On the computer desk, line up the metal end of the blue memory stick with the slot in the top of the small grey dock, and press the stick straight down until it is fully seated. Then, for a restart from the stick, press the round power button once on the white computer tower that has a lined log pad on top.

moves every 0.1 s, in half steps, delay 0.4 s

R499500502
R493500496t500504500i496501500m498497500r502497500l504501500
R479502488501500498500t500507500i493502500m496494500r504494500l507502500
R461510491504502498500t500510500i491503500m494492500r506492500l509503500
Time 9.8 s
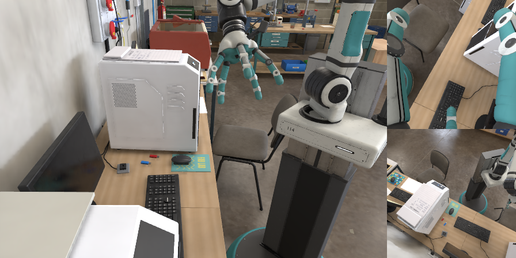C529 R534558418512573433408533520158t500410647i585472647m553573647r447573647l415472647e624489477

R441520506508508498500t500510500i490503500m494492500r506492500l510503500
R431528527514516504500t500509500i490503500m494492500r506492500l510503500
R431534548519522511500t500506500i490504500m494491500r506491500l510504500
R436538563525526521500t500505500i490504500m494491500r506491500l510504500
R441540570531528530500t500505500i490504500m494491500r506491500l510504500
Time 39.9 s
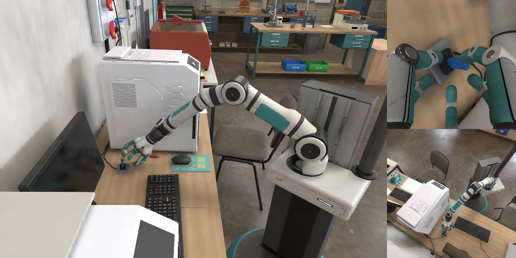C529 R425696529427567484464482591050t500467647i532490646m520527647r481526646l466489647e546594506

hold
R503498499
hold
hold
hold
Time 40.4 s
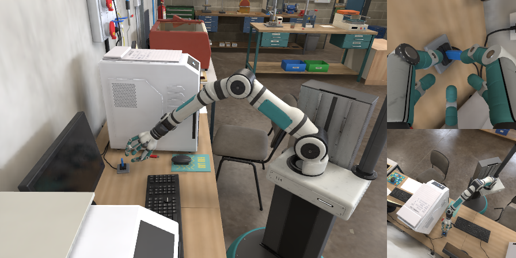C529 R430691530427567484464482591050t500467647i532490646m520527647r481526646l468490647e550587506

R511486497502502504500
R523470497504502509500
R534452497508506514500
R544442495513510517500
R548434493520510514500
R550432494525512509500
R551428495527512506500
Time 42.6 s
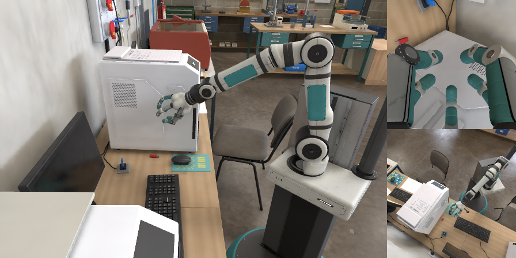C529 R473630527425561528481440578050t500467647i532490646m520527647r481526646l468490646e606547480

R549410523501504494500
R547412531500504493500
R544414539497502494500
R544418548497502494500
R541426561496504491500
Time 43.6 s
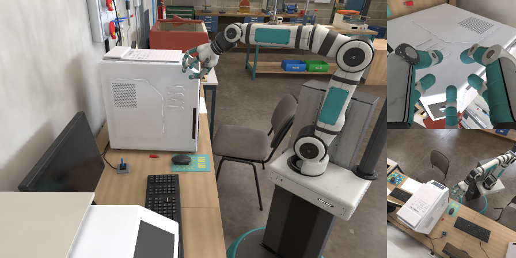C529 R500583541434568531477442578050t500467647i532490646m520527647r481526646l468490646e629547470

R516508588487502483500
R511512569489502487500
R509510549492502491500
R505506531495502493500
R502502513
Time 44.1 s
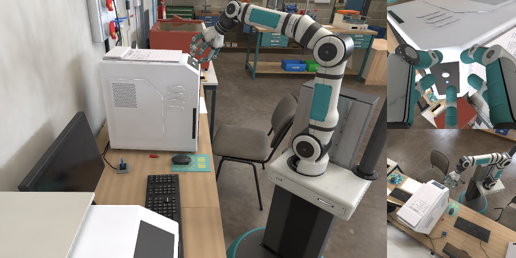C529 R509576566444580524472455584050t500467647i532490646m520527647r481526646l468490646e614547480

hold
hold
hold
hold
R499500497
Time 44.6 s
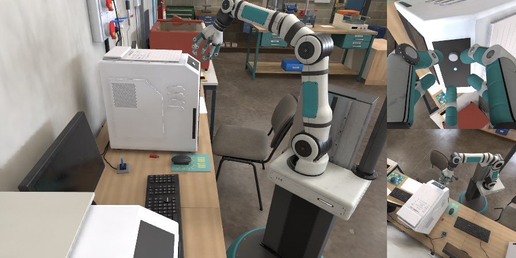C529 R511578578452586518469464588050t500467647i532490646m520527647r481526646l468490646e605549491

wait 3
Rt500505501i499501501m499499501r500500502l501501501
Rt500520501i496503504m497497504r500502506l503503504
Rt500540494i501503508m499500508r502501508l499504508
Rt500547486i493506506m494493506r508494506l507508506
Rt500539483i495505504m496495504r507494503l505507504
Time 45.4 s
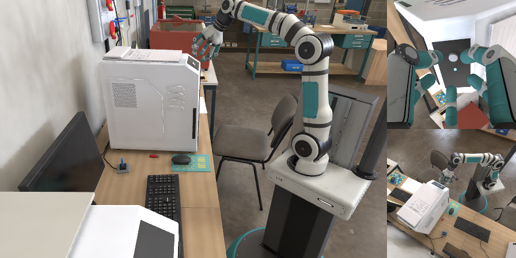C529 R511578578452586519469463588050t500467647i532490646m520527647r481526646l468490646e606549491

Rr505495501l505505501
Ri496502500m497496500r503497500l504502500
Rt500501499i497501498m498497498r502497498l504501498
Rt500496503i491501489m496494489r504493489l509500489
Rt500485510i495498473m498497473r502494473l507497473
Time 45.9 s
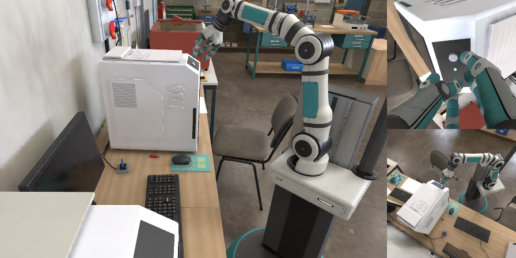C529 R511578578452586519469463588034t500520635i528495655m516523655r486524655l472497655e606549491

Rt500483511i500496459m503503463r495502459l500494459
Rt500478513i509494465m505507465r494507464l491493465
Rt500482512i509496483m503507477r498506479l491495483
Rt500490506m502504493r498504495
Ri503499497m502502497r498502497l497499497
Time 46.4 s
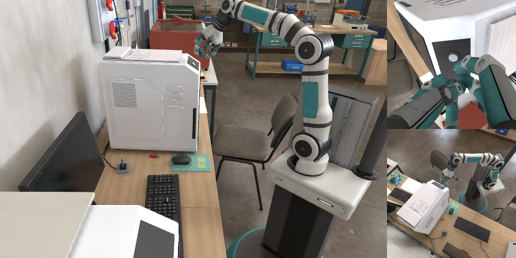C529 R511578578452586519469463588022t500521633i515497637m511514638r489514639l485498637e606549491

Ri502499497
R495506504
R490518513
R486526513l499500500
R484528504
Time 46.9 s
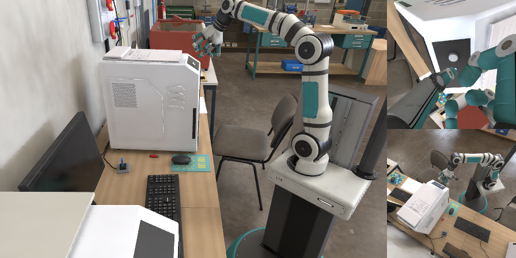C529 R511578578452586519469463588019t500500647i525492610m516521610r484521610l476492610e606549491

R485526498
R488522497
R490514497
R492510498
R494508499
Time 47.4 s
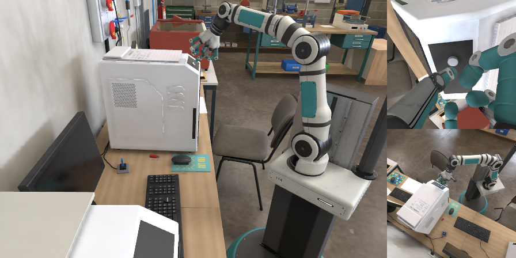C529 R508584580452586519469463588020t500500647i526492608m516521608r484522608l474492608e604549493

R497508498
R497506498
R497504498
Rt500498501
hold
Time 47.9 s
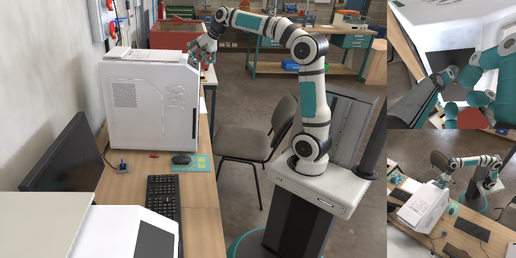C529 R505588580452586519469463588020t500500646i526492608m516521608r484522608l474492608e603550493

Rt500497501
hold
Rt500497502
R500496500
R507486500t500497502
R519470499t500497502
R530454496
R534440497t500501500
R532432497t500502499
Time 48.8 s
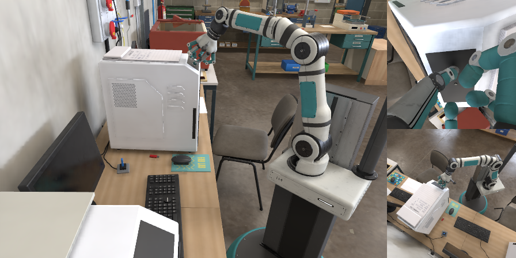C529 R506588580452585519469463588021t500501646i526492608m516521608r484522608l474492608e603550493

R523430500
R516434500t500501499
R508446498
R504462498
R502480497
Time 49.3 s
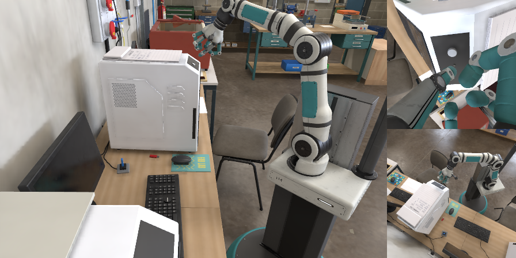C529 R512575580452585519469463588021t500499648i526492608m516521608r484522608l474492608e605549492

hold
R501498498
hold
hold
hold
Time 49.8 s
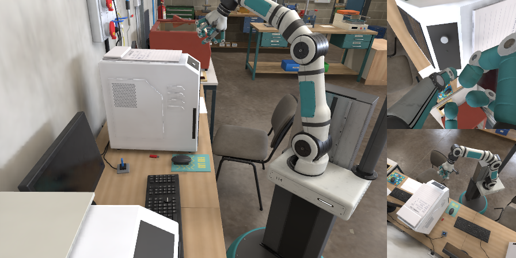C529 R515563580452586519469463588020t500500647i526492608m516521608r484522608l474492608e603550495

hold
hold
hold
hold
hold
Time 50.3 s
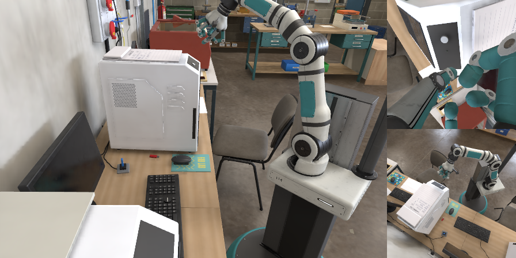C529 R515563580452586519469463588020t500500647i526492608m516521608r484522608l474492608e603550495

hold
hold
hold
hold
hold
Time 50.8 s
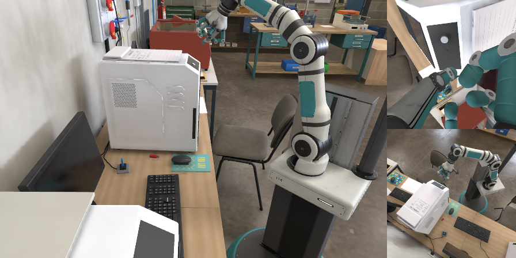C529 R515563580452586519469463588020t500500647i526492608m516521608r484522608l474492608e603550495

done
